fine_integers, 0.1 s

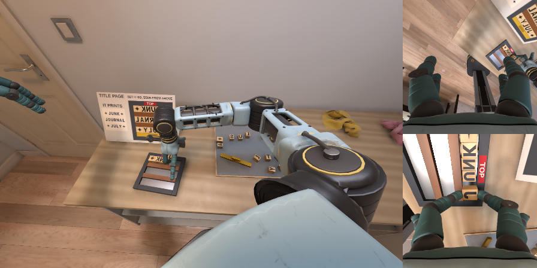R 439 -144 65, 0 0 -100, 70 -71 0, 22, tips 19 -18 130, 19 19 131, -19 94 114, -19 -94 114. L 564 169 381, 0 0 -100, 0 -100 0, 112, tips 19 66 131, 19 -66 131, -19 -66 131, -19 66 131. Base. Head -36 50. Camera 117 -46 601, 52 -38 -77, -59 -81 0
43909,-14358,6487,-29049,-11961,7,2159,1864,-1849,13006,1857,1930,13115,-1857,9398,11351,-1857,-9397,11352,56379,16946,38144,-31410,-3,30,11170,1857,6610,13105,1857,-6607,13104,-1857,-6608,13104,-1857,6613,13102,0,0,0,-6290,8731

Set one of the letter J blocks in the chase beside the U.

44009,-14376,6028,-29051,-11960,16,670,1864,-1387,12908,1857,1061,12847,-1857,9420,11326,-1857,-9417,11328,56379,16949,38144,-31412,-4,13,11170,1857,6610,13105,1857,-6607,13104,-1857,-6608,13104,-1857,6613,13102,4,-8,5,-6288,8732
